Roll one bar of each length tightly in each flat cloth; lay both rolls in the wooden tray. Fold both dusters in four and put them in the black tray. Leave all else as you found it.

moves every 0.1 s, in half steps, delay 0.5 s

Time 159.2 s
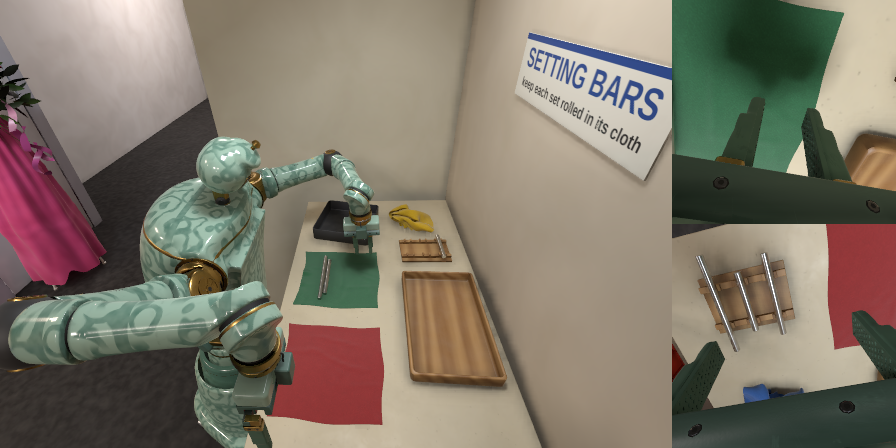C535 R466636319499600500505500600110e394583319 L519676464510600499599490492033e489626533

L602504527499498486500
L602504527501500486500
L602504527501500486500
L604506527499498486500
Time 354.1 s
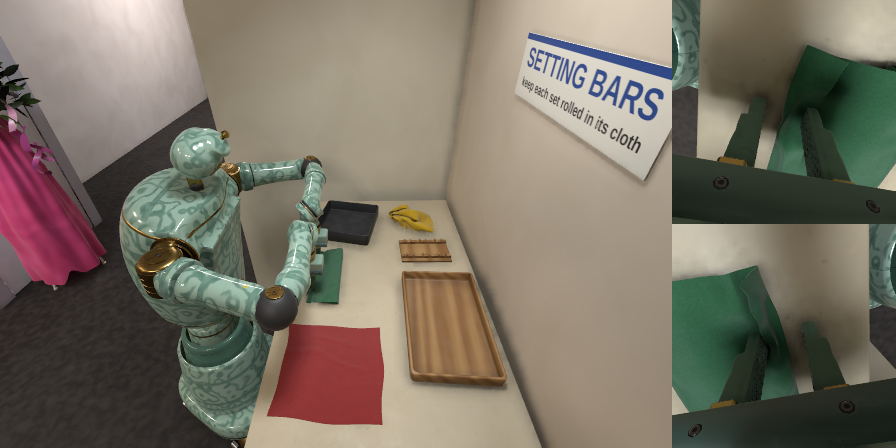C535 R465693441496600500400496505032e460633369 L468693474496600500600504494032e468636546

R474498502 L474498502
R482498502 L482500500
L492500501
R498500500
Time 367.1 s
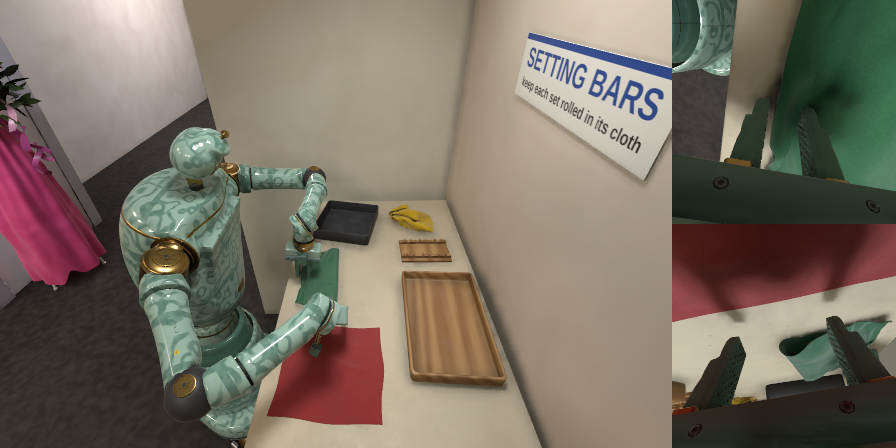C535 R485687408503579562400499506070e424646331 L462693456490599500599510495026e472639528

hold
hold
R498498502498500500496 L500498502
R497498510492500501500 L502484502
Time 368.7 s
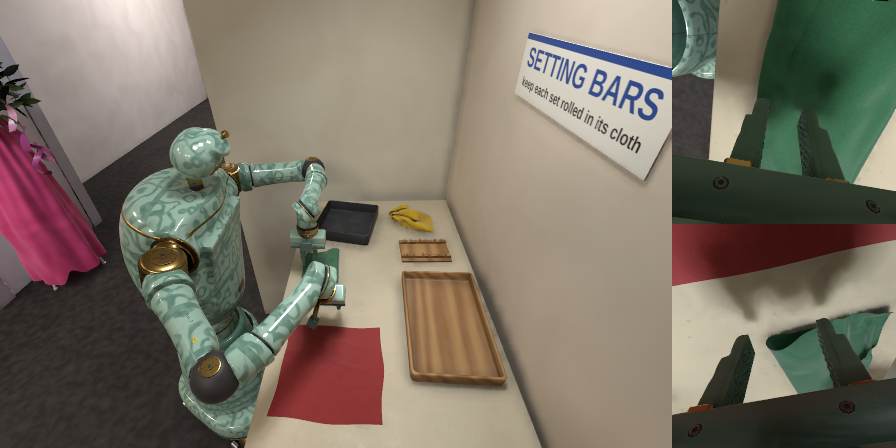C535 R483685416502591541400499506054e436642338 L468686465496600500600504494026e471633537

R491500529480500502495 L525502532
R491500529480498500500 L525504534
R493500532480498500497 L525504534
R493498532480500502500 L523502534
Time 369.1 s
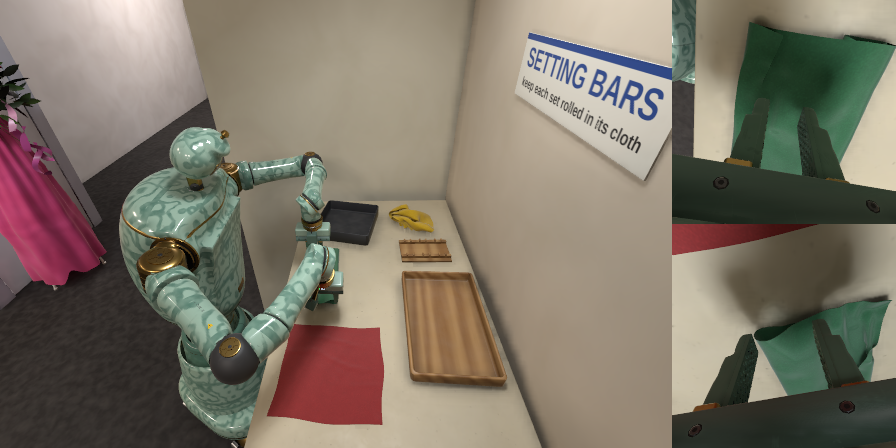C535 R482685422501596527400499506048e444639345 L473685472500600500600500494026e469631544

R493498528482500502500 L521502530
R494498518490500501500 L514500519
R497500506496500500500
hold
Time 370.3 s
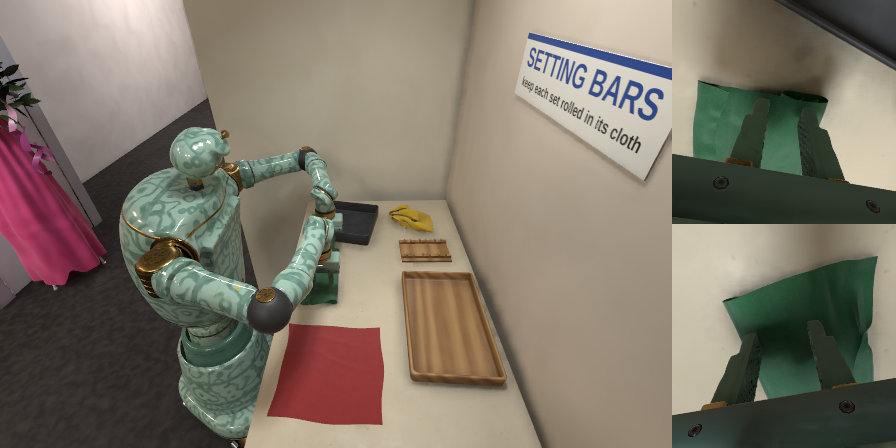C535 R479686434499600500400499506040e458629364 L483686485500600500600500494026e464630555

R498508500 L500506500
R498506500 L500504500
R498504500 L498504500
R498504500 L498504500
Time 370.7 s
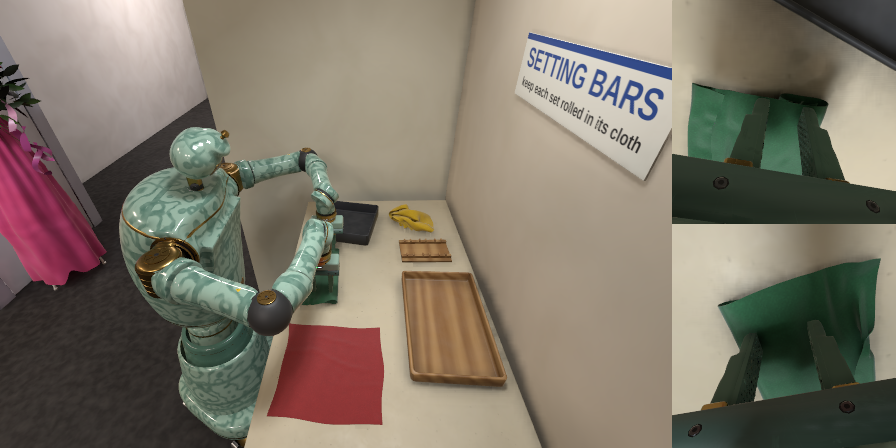C535 R479688434499600500400499506040e458631364 L484688485500600500600500495026e464631555

R498504500 L498506500
R500506500 L500506500
R500506500 L498506500
R498506502 L498504500
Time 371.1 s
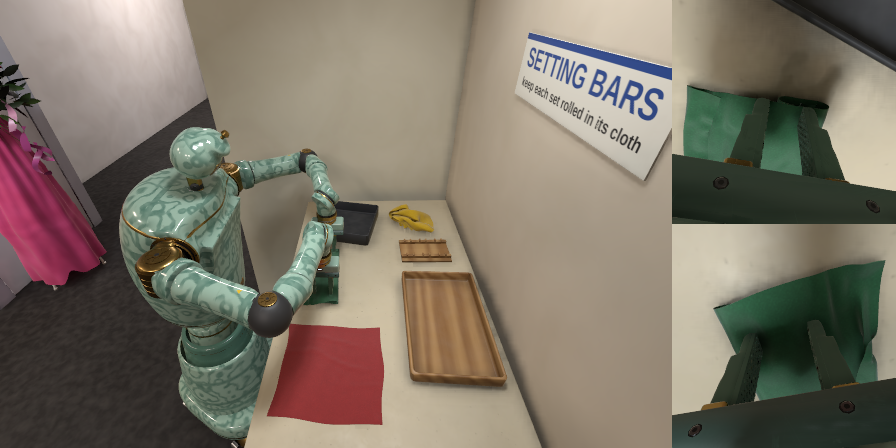C535 R479690434499600500400499506040e458632364 L484690485500600500600500494026e464632554

R498504502 L498504500
R498504500 L500504500
R500504500 L500506500
R500504500
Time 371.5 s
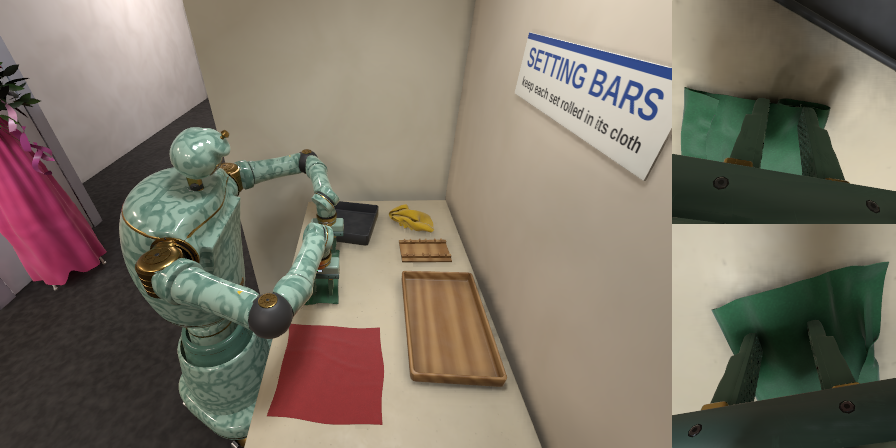C535 R479691434499600500400499506040e458633364 L484691485500600500600500494026e464633554

hold
hold
hold
hold
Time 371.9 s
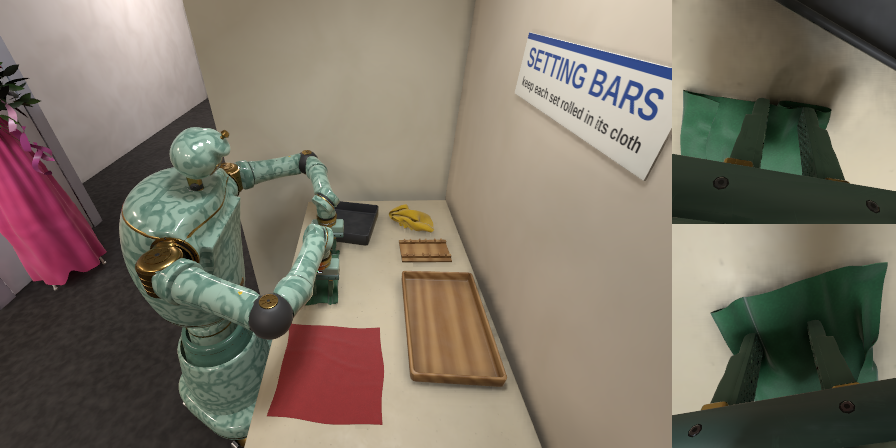C535 R479692434499600500400499506040e458634364 L484692485500600500600500494026e464634554

hold
R498500500 L498500500
R498502500 L498502500
R498502500500500500494 L498502502500500500496
R500502500
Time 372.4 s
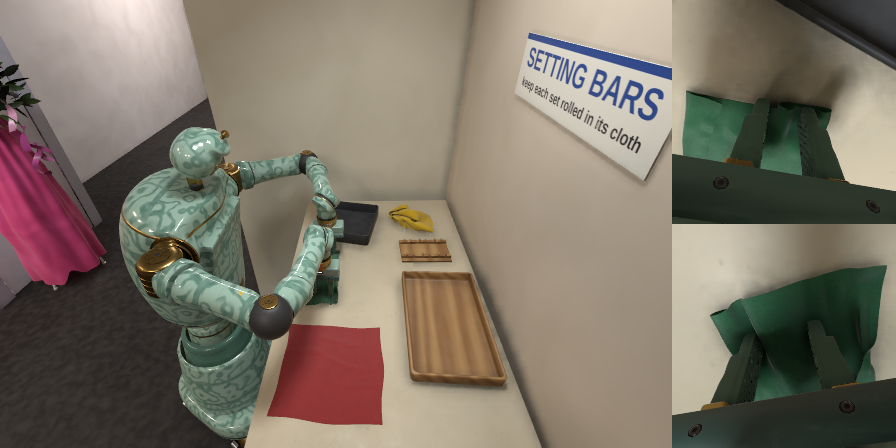C535 R479693434499600500400499506040e458634364 L484693485500600500600500494026e464634554

R500502500500500500495 L500502500500500500495
R502502500
R502502500
R502502500500500500497 L498502500500500500496
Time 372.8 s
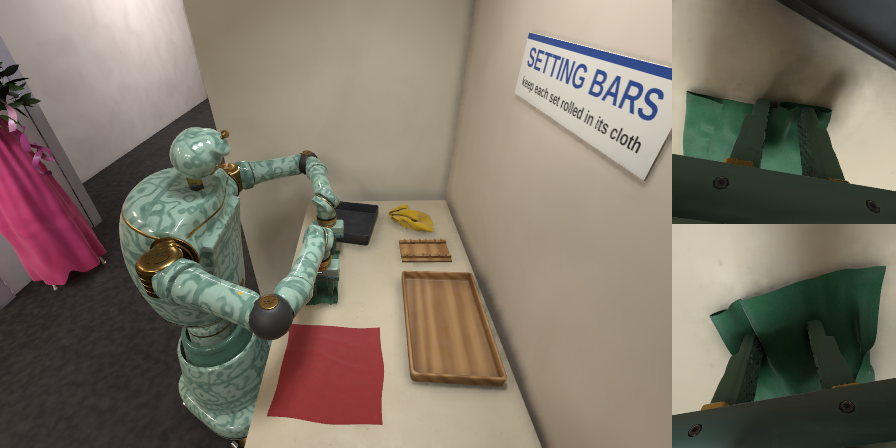C535 R479693434499600500400499506040e458634364 L484693485500600500600500494026e464634554

R502502498500500500493 L498502500500500500493
R502502498
hold
R502502500500500500497 L500502502500500500497
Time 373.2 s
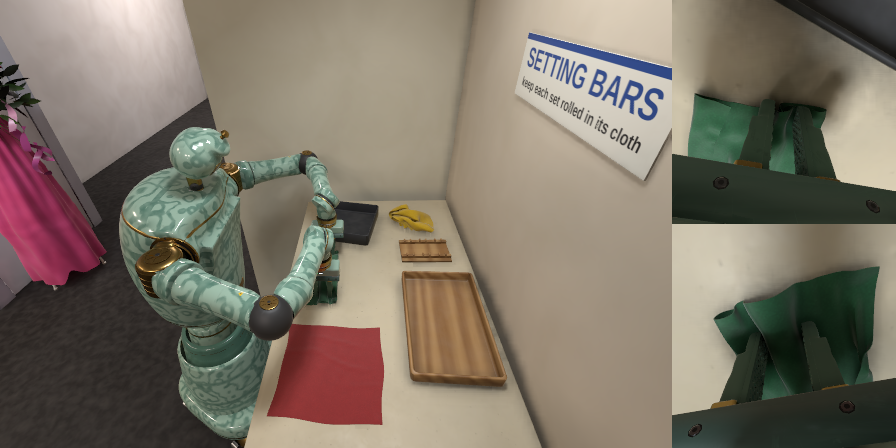C535 R479693434499600500400499506031e458634364 L484693485500600500600500495017e464634554

R504502500500500500493 L500502502500500500496
L500502500
R504502498500500502493 L500502500500500500497
hold
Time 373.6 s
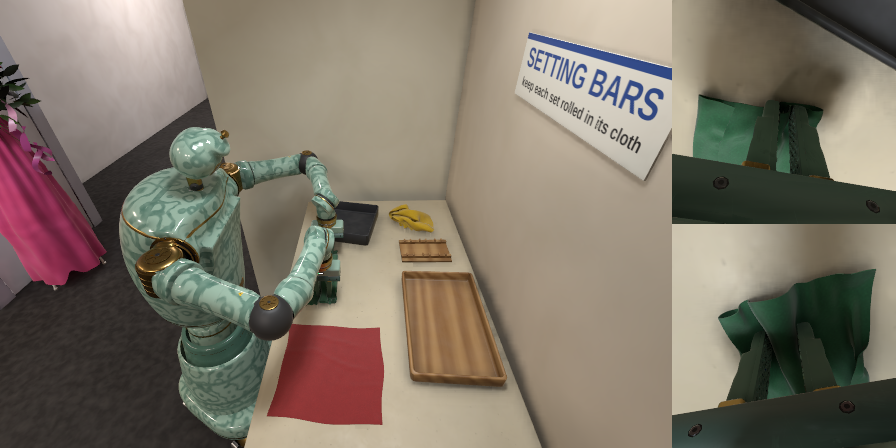C535 R479693434500600500400500506024e458635364 L484693485500600500600500495011e464634554

R502502498500500500493
L500502500
L500502500502500500497
hold
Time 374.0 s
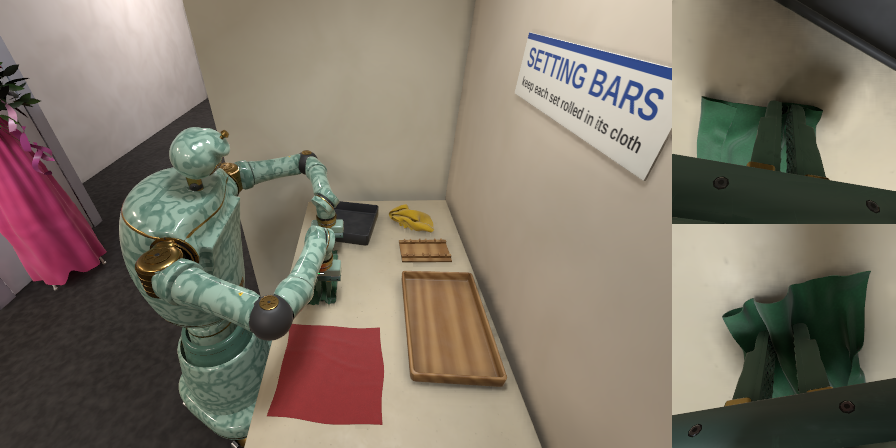C535 R480693434500600500400500505017e458635364 L484693485500600500600500495006e464634555

hold
hold
hold
hold
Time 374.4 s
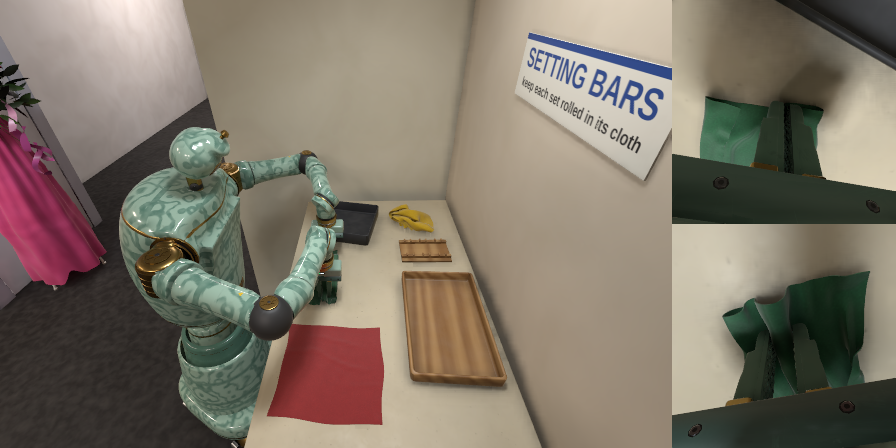C535 R480693434499600501400499505017e458635364 L484692485500600500600500495003e464634555

R502494500 L502496500500500502500
R504488500498502500500 L502490500
R504484500498502498500 L502486498
R502484500 L502484498498500500500
R504484500 L504482496
R506484501 L506484499
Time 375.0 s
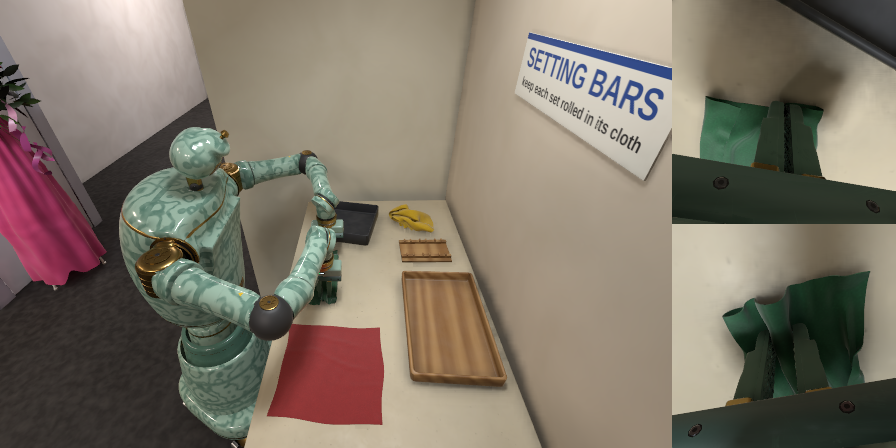C535 R480693434499600501400499505017e458635364 L484692485500600500600500495003e464634554

R508484501 L506486499
R508486499 L506486499
R508486499 L508486499
R508486499 L508486499
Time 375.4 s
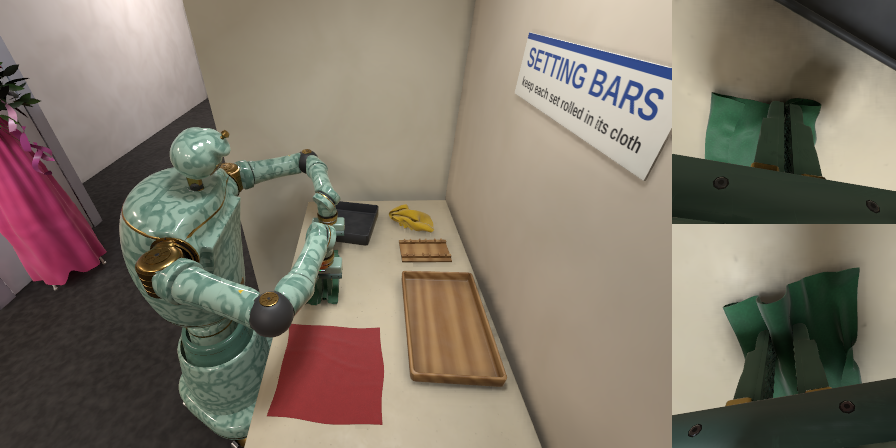C535 R481690433500600499400500506017e459632365 L485689485499600500600501495003e464632554

R508486501 L508486499
R508486501 L508486499
R508486499 L508486501
R508486499 L508486501
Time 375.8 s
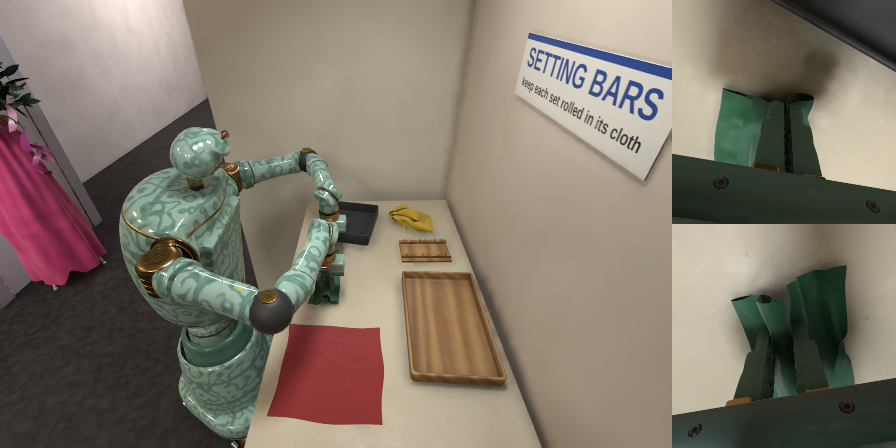C535 R483688433500600500400500506017e459631365 L486687485499600499600501494003e465631554

R506484501 L508486501
R504484500 L506486499
R504482500 L502484500
R502482498 L502482500
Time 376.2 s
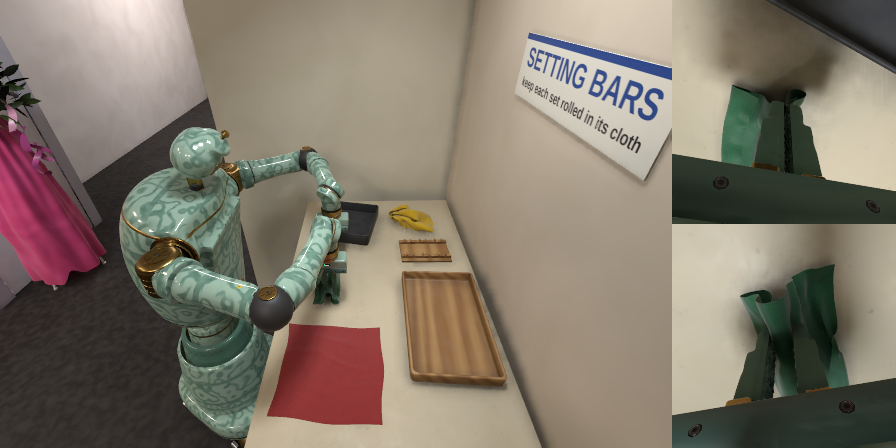C535 R485685433500600499400500506017e459629366 L488684484499600500600501494003e465629553

R500482500 L502482500
R500482500 L500484500
L498488500
hold
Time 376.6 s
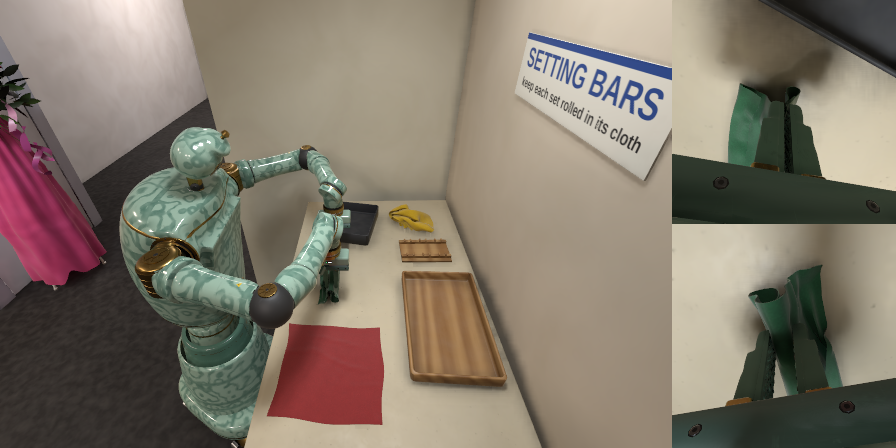C535 R486683433500600499400500506016e459628366 L490682484499600500600501494003e465628552

hold
hold
hold
hold
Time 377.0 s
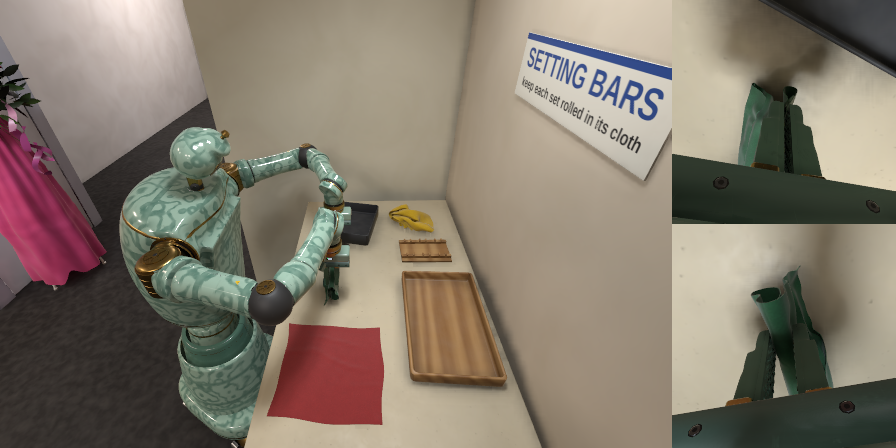C535 R487680433500600499400500506016e459625366 L490679484499600500600501495003e465626552

R500498500 L500500500
R500504500 L500504500
R500508500 L500508500
R500508498 L500510500
R500508498 L500510500
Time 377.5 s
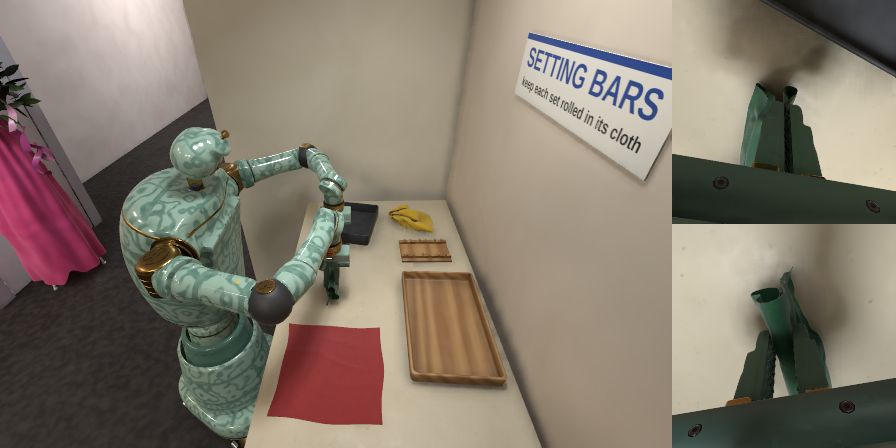C535 R487680433500600499400500506016e459625366 L490679484499600500600501495003e465626552

R502510500 L500508500
R502510500 L500508500
R502508500 L502508500
R502506498 L504508500
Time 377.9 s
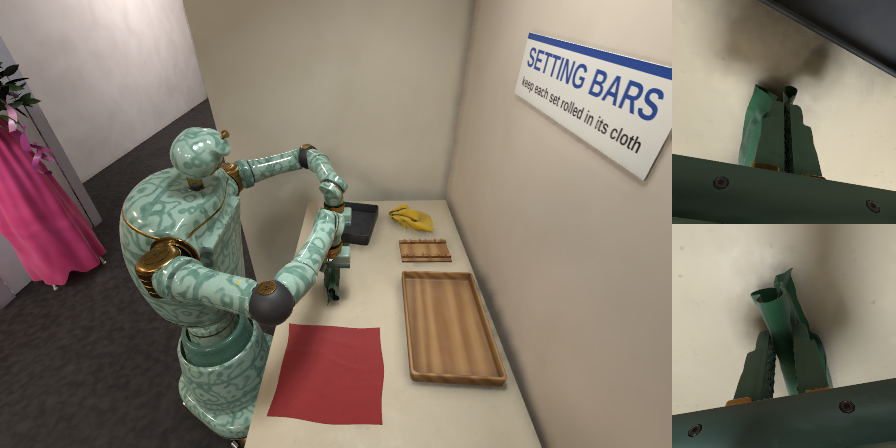C535 R487681433500600499400500506016e459626366 L491681484499600500600501495003e465627552

R504508498 L504508500
R506508499 L506508501
R506508499 L506508499
R506506501 L506508499
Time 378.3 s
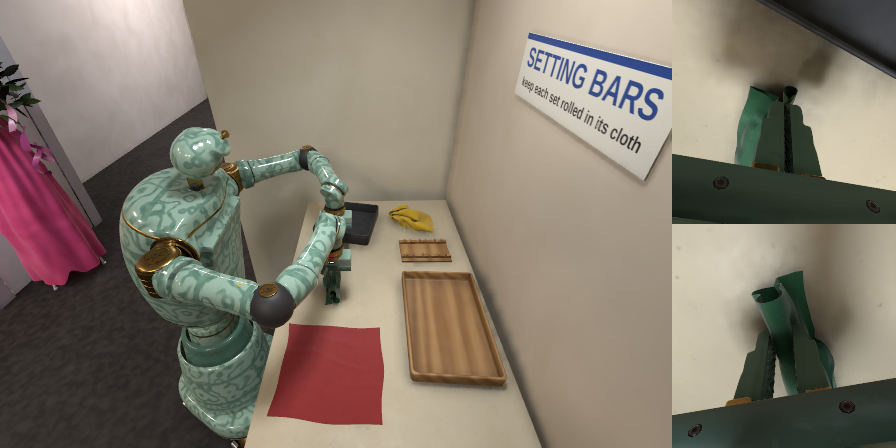C535 R488684433500600499400500506016e459628366 L491683484499600500600501495003e465628552

R508506501 L506508501
R508506499 L508506501
R508506499 L508506499
R508506499 L508506499
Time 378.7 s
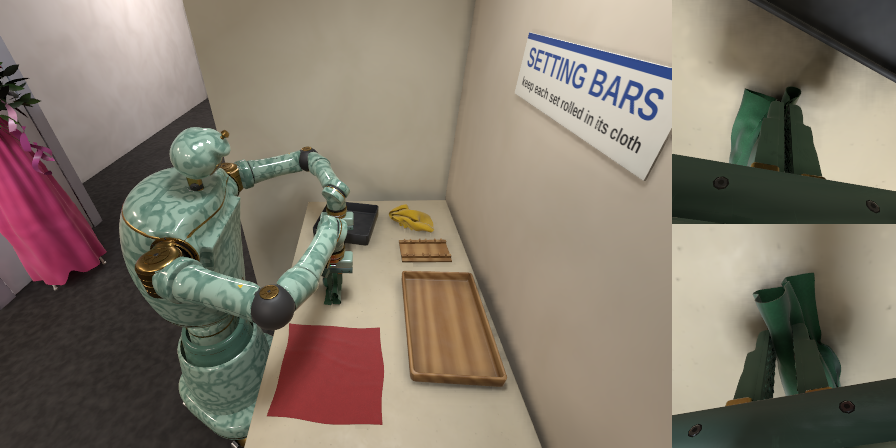C535 R489686433500600500400500506016e459630367 L493685484499600500600501494003e466629551

R508506499 L508506501
R508506501 L508506501
R508506501 L508508499
R508506499 L508508499
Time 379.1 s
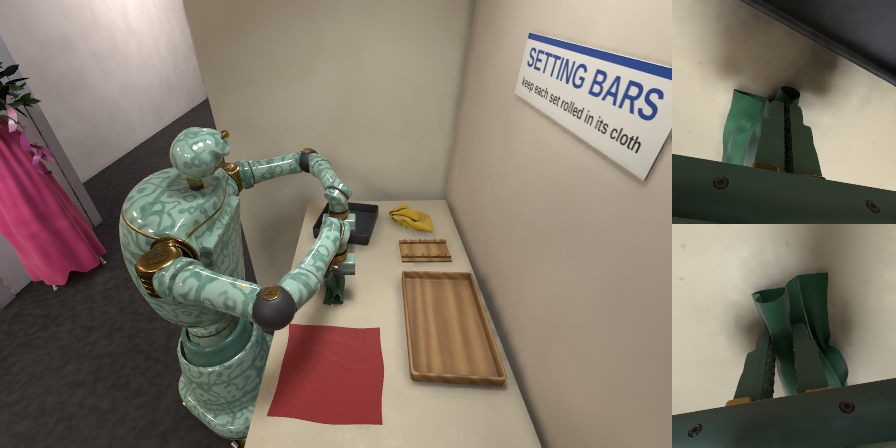C535 R491687433500600500400500506016e460631367 L494686484499600499600501495003e466630551

R506506499 L508508501
R506506499 L508506501
R506506499 L506508499
R506508499 L506508499
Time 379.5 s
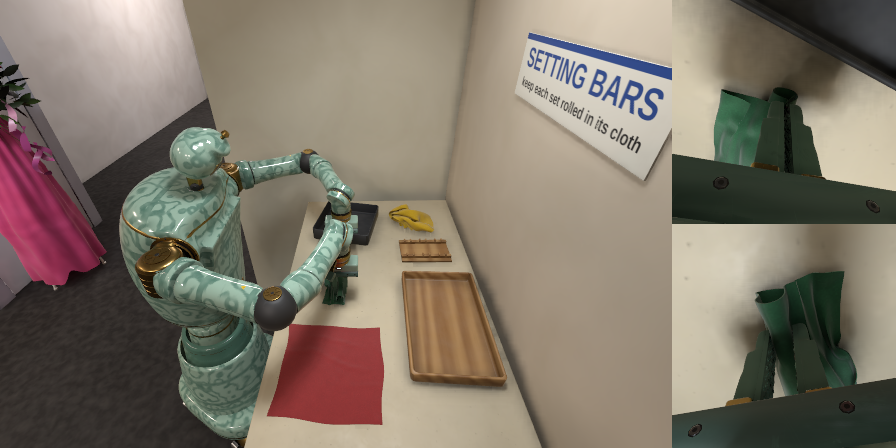C535 R493689433500600500400500506017e460632368 L496688484499600499600501494003e466631550

R506508501 L506508501
R506508501 L506510501
R504504500
R502500498500502498500
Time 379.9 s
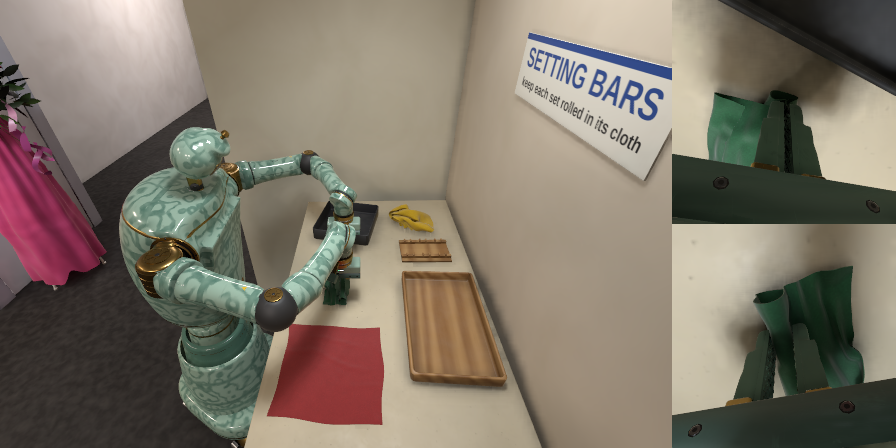C535 R495691433500600500400500506017e460633368 L498690484499600499600501494003e467632549

hold
R500500500
hold
hold
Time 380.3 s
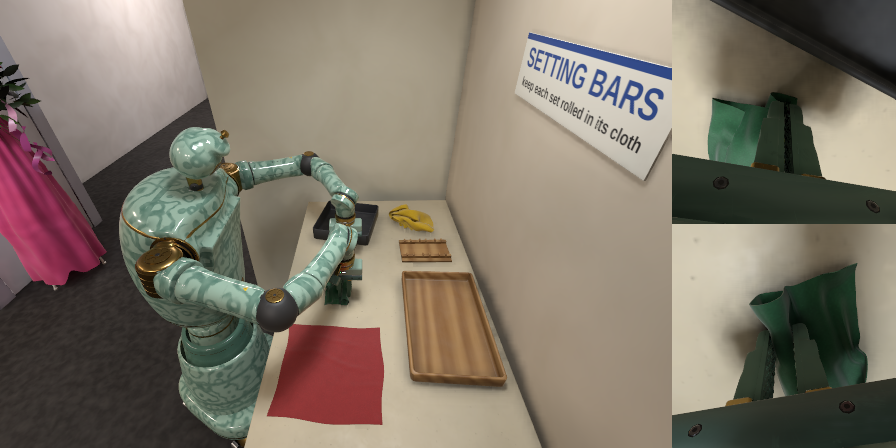C535 R496692433500600500400500506017e460635369 L499691484499600499600501494003e467633548

L500502502500500500510
L500498502500500500516
L500492504
L498482504500500500507
L496476502
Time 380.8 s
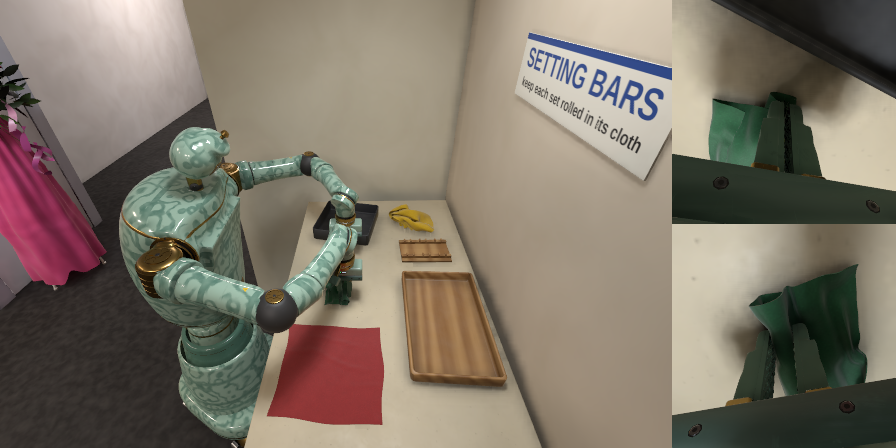C535 R496692433500600500400500506017e460635369 L499691484499600499600501494003e467633548

L492472497
L487476489
L484482482500500500503
L480486476
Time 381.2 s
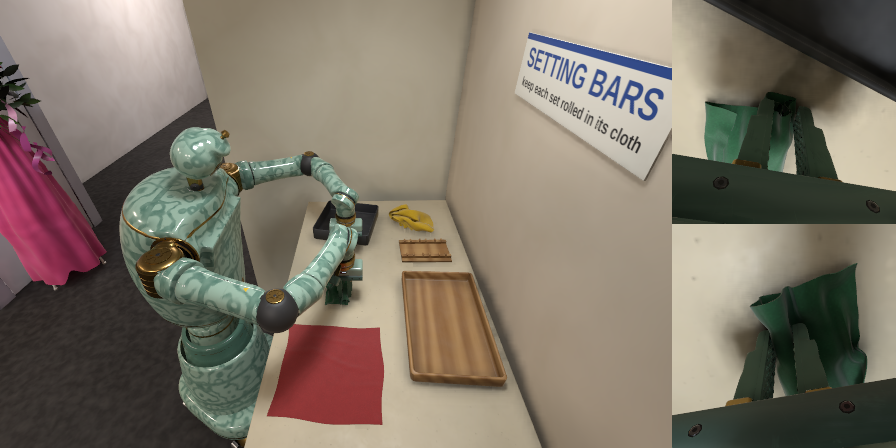C535 R496693433500600500400500506017e460635369 L500691484499600499600501494019e467632549

L478488476
L478490476
L478494476
L478498474
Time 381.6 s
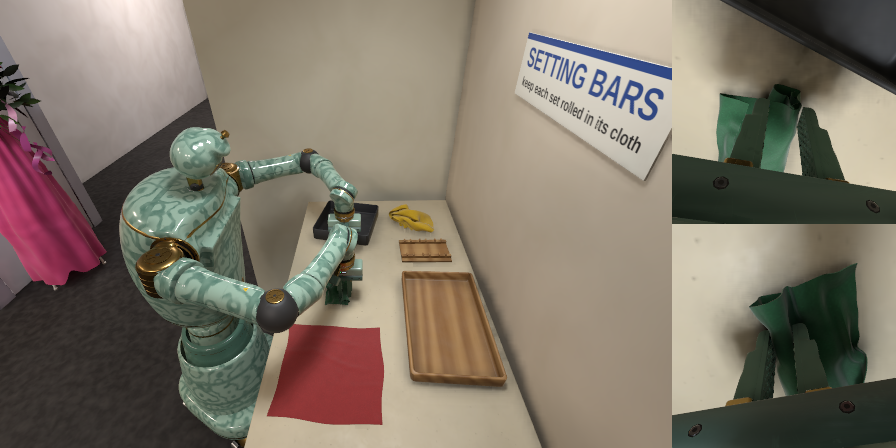C535 R496692433501600500400500506017e460635369 L498686484499600499600501494026e467630549

L478502474
L480502474
L480504476
L478502474
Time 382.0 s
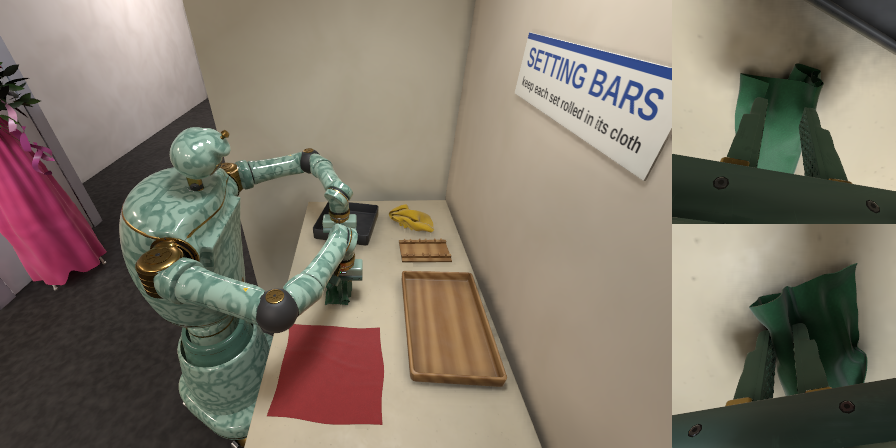C535 R496692433500600500400500506017e460635369 L494683478499600499600501494029e468629545

L480502476
L487502485
hold
hold
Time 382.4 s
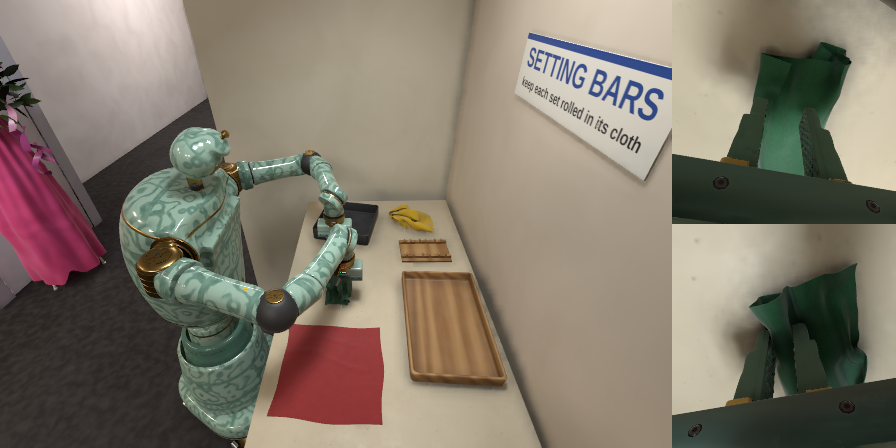C535 R496693433500600500400500506017e460635369 L490684473499600499600501494029e469629543

hold
L498500500
L496506500502500502500
L496510500502500504500
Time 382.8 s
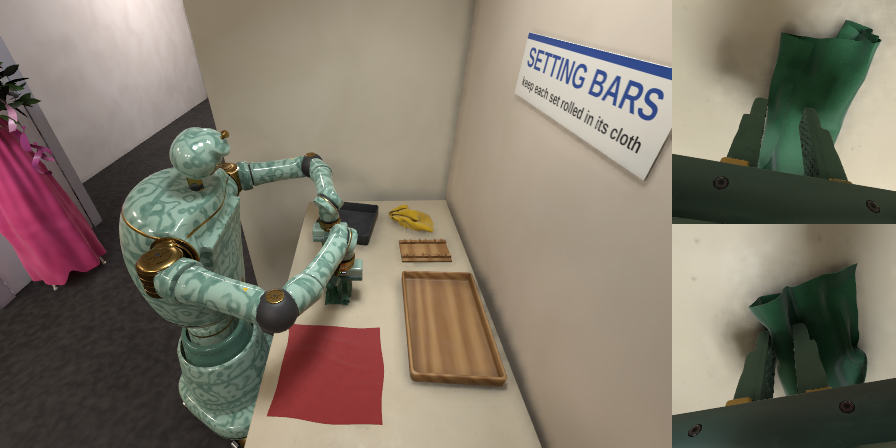C535 R496692433501600500400501506017e460635369 L486685468499600499600501494029e470630539

L496510502501500506500
L496510502499500506500
L496510500500500504500
L498510500500500504500
L496510500500500504500
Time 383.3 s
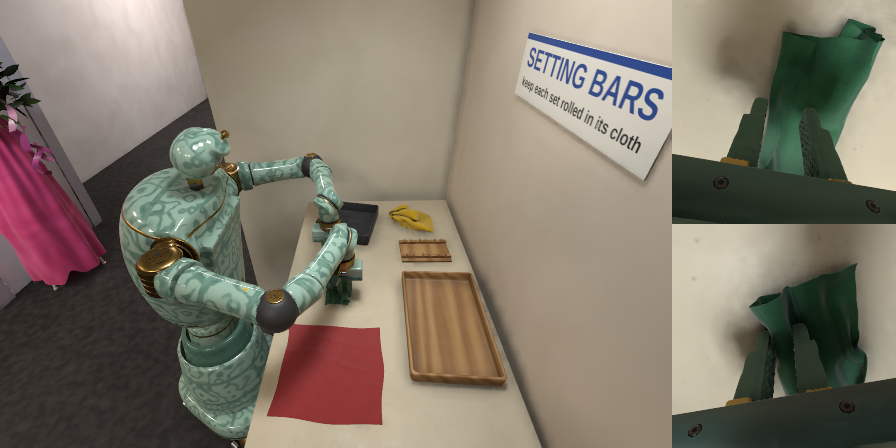C535 R496692433501600500400501506017e460635369 L486685468499600500600501494029e470631539

L494512501
L492510501
L492512501
L492506499
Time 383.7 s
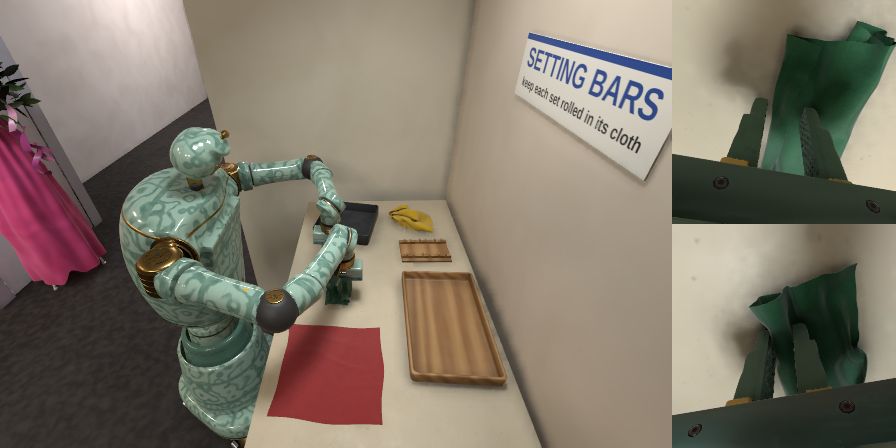C535 R496693433500600500400500506017e460635369 L486688468495600500600505494029e470632538

L490504501
L488504501
L488504501
L488502501
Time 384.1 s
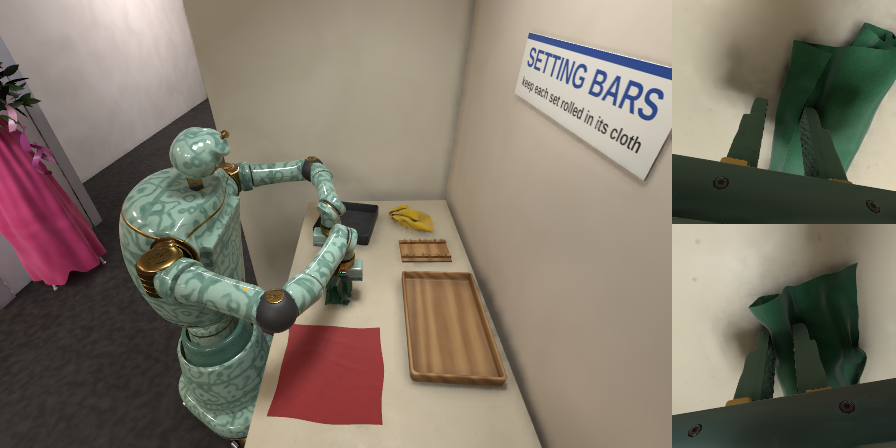C535 R496693433501600500400501507017e460635369 L485690468493600500600507494029e470634539

L486502501
L486500501
L488500501
L488500501
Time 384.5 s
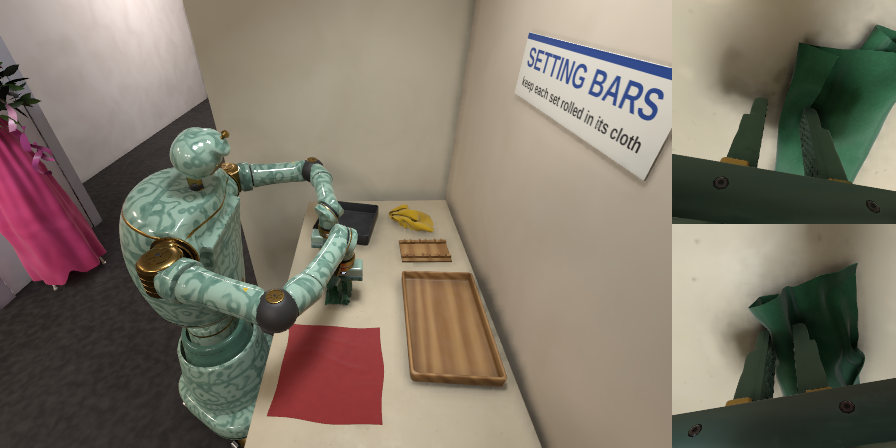C535 R496693433501600500400501507017e460635369 L483692468493600500600507494029e470635539

L486500501
L488498501
L488498501
L488500501
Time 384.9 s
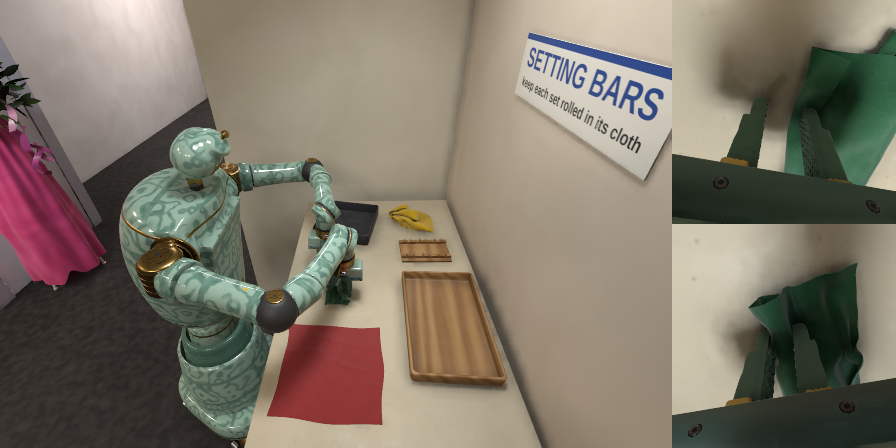C535 R496693433501600500400501507017e460635369 L480692469493600500600507494029e470636540

L488500501
L488498501
L486498501
L486500501
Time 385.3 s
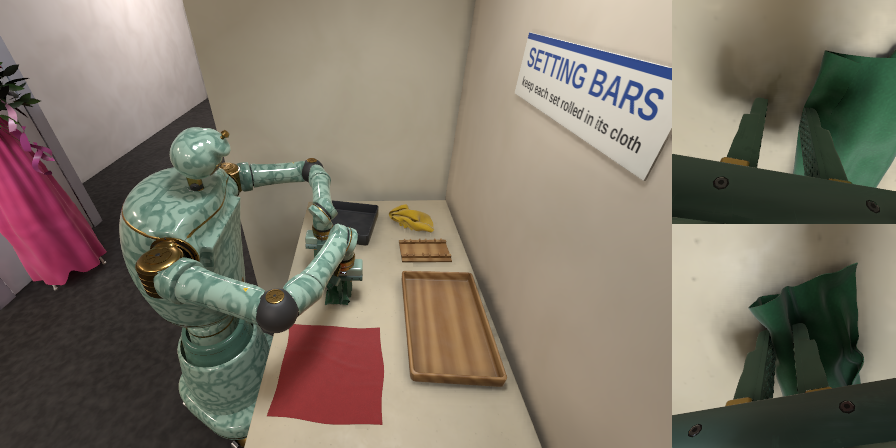C535 R496693433501600500400501507017e460635369 L478692469493600500600507494029e470636540

L488500501
L488500501
L488498501
L488498501
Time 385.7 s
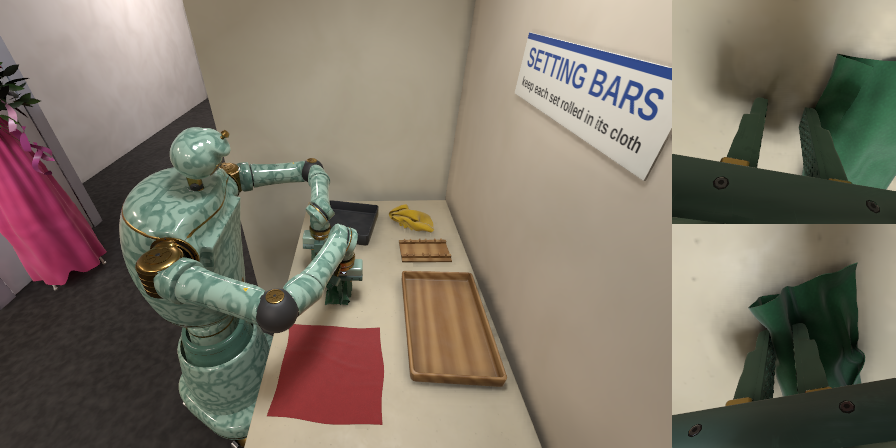C535 R496693433501600500400501507017e460635369 L475692469493600500600507494029e469637541

L490500501
hold
hold
hold
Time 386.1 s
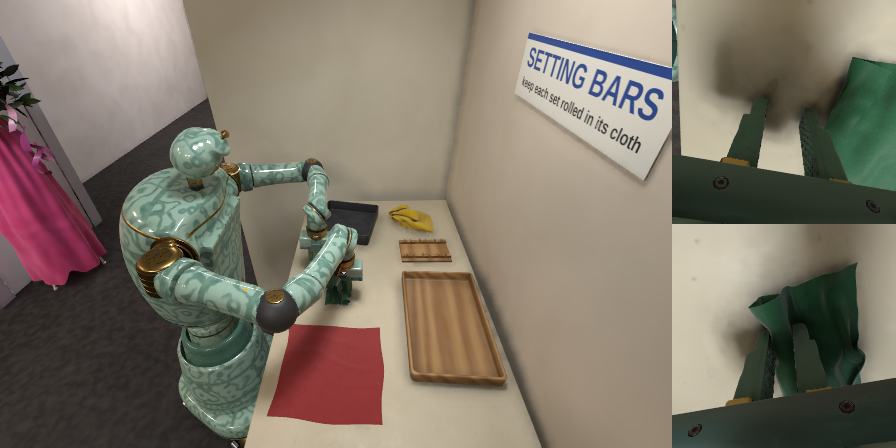C535 R496693433501600500400501507017e460635369 L473692469493600500600507494029e469637541

L505480507502500500505
L511464513502500500509
L522464518500500498500
L530476523498500496504
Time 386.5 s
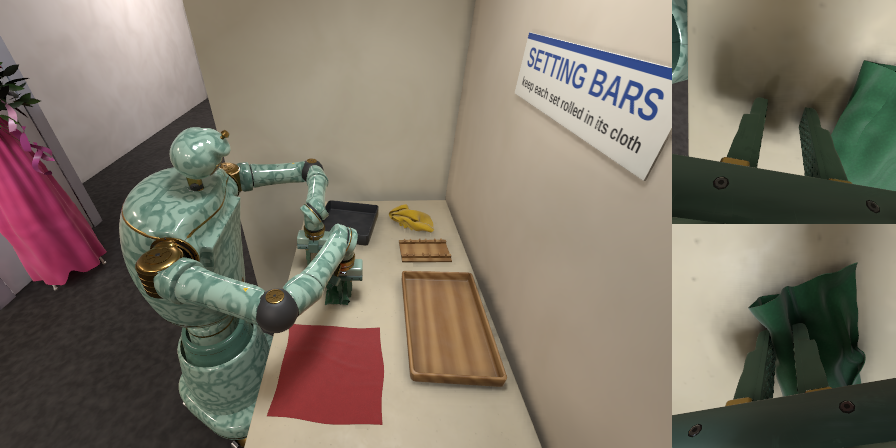C535 R496693433501600500400501507017e460635369 L471692469493600500600507494029e469637541

L536484527499500494500
L538486528501500494504
L538486528501500494500
L538488526501500494500
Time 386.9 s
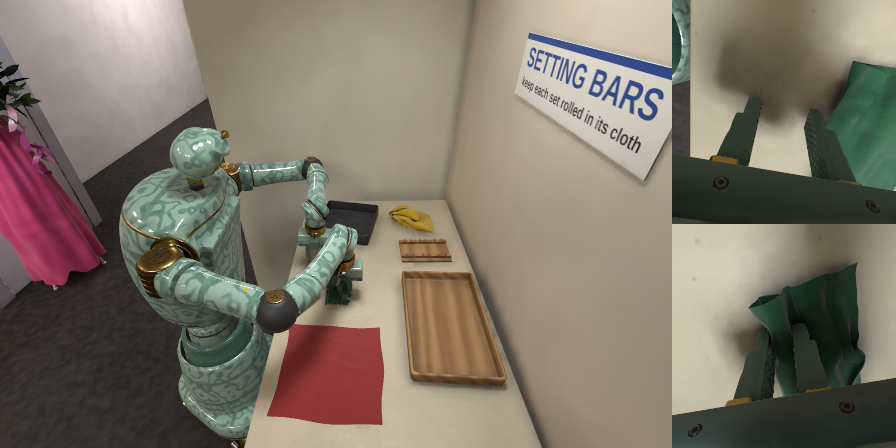C535 R496693433501600500400501507017e460635369 L473689471493600500600507494038e469635542

L540494522
L543498518500500496503
L545502514
L545504514
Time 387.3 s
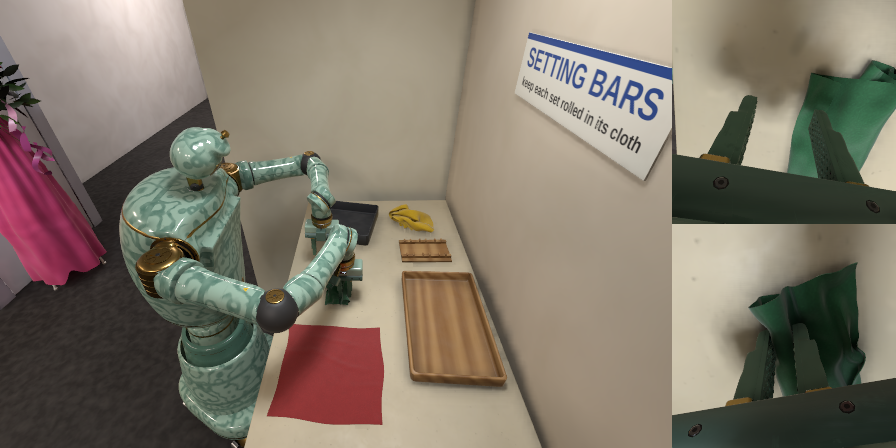C535 R496693433501600500400501507017e460635369 L480685476496600500600504494046e468631547

L545504512
L541504512
L526502506
hold
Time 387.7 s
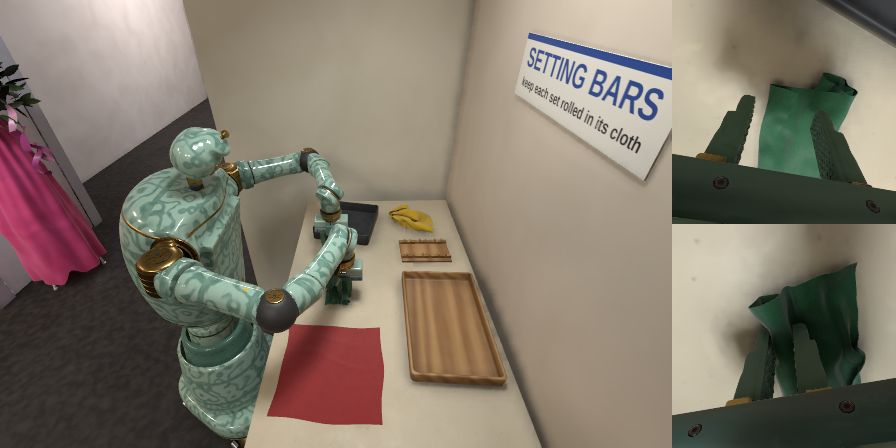C535 R496693433501600500400501507017e460635369 L490684481499600500600500494049e467629549

L500498500
hold
hold
L498504500
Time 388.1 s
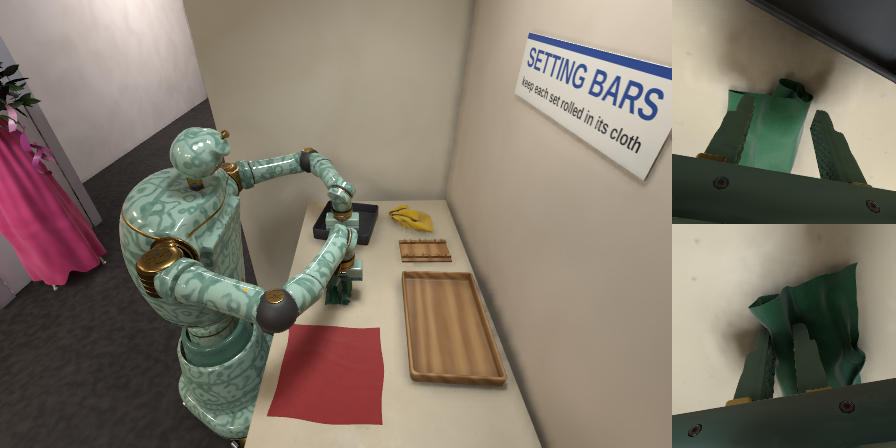C535 R496693433501600500400501507017e460635369 L498684483499600500600501494049e467629549

L496508500
L496510500
L496510500
L496510498
L496510498
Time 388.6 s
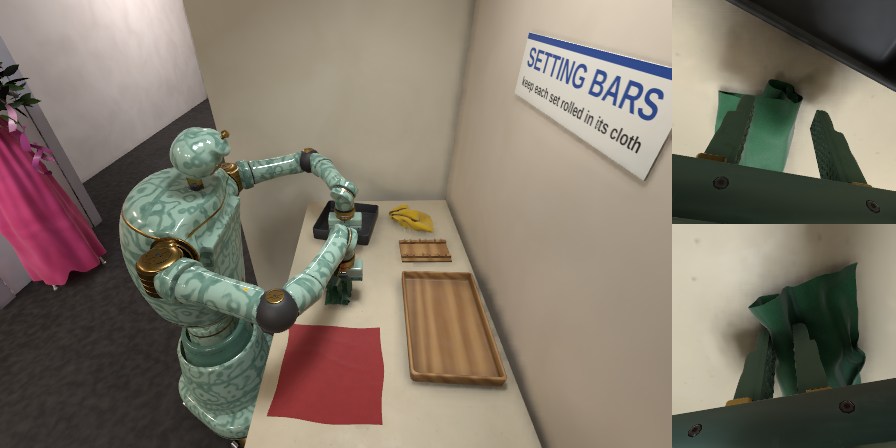C535 R496693433501600500400501507017e460635369 L499685484500600500600500494049e467629548

L496510500
L498508500
L498506500
L498506500
